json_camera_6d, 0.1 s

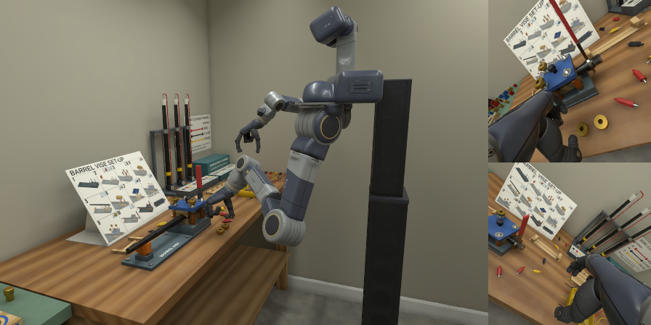R 20 -56 1414, 2 98 20, -93 -6 37, 69, tips 15 5 125, 24 89 126, 6 89 126, -10 40 66, -21 39 59. L -93 212 1188, 2 98 19, 98 2 -18, 27, tips 16 -18 106, 16 -77 107, 6 -44 74, -10 -40 66, -21 -40 59. Base. Camera 501, -2 -98 -20
{"right": {"position": [0.020, -0.056, 1.414], "rotation": [-0.372, 0.196, -0.907, -0.928, -0.060, 0.368], "gripper": 0.069, "thumb": [0.015, 0.005, 0.125], "index": [0.024, 0.089, 0.126], "middle": [0.006, 0.089, 0.126], "ring": [-0.010, 0.040, 0.066], "little": [-0.021, 0.039, 0.059]}, "left": {"position": [-0.093, 0.212, 1.188], "rotation": [0.176, -0.194, 0.965, 0.984, 0.018, -0.176], "gripper": 0.027, "thumb": [0.016, -0.018, 0.106], "index": [0.016, -0.077, 0.107], "middle": [0.006, -0.044, 0.074], "ring": [-0.010, -0.040, 0.066], "little": [-0.021, -0.040, 0.059]}, "base": [0.000, 0.000, 0.000]}

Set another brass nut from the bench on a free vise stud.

{"right": {"position": [0.020, -0.056, 1.414], "rotation": [-0.372, 0.196, -0.907, -0.928, -0.060, 0.368], "gripper": 0.069, "thumb": [0.015, 0.005, 0.125], "index": [0.024, 0.089, 0.126], "middle": [0.006, 0.089, 0.126], "ring": [-0.010, 0.040, 0.066], "little": [-0.021, 0.039, 0.059]}, "left": {"position": [-0.091, 0.233, 1.192], "rotation": [0.178, -0.193, 0.965, 0.984, 0.019, -0.177], "gripper": 0.028, "thumb": [0.016, -0.017, 0.106], "index": [0.016, -0.077, 0.108], "middle": [0.006, -0.044, 0.074], "ring": [-0.010, -0.040, 0.066], "little": [-0.021, -0.040, 0.059]}, "base": [0.000, 0.000, 0.000]}
